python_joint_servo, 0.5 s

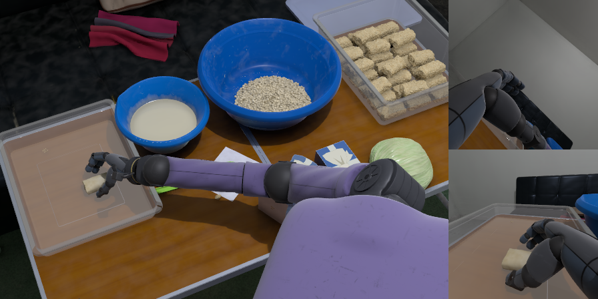R joints 51 24 -33 58 7 -35 91, 749 -311 28, 55 40 -73, 66 -75 9, 57, tips 17 5 106, 26 78 106, 7 78 106. L joints 41 53 -49 123 51 5 88, 477 102 279, -4 -99 10, -97 2 -23, 83, tips 17 11 104, 26 -92 107, 7 -92 107. Torso joints 228. Camera 113 491 1342, 22 -59 -78, -94 -35 0
right.servo_j([0.892, 0.421, -0.572, 1.018, 0.123, -0.609, 1.584])
right.gripper.move(0.057)
right.move_thumb(0.017, 0.005, 0.106)
right.move_index(0.026, 0.078, 0.106)
right.move_middle(0.007, 0.078, 0.106)
left.servo_j([0.707, 0.918, -0.853, 2.142, 0.885, 0.090, 1.532])
left.gripper.move(0.083)
left.move_thumb(0.017, 0.011, 0.104)
left.move_index(0.026, -0.092, 0.107)
left.move_middle(0.007, -0.092, 0.107)
torso.move(0.228)

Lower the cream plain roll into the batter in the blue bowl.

right.servo_j([0.899, 0.409, -0.572, 0.986, 0.115, -0.589, 1.584])
right.gripper.move(0.062)
right.move_thumb(0.017, 0.002, 0.106)
left.servo_j([0.709, 0.918, -0.855, 2.141, 0.884, 0.090, 1.533])
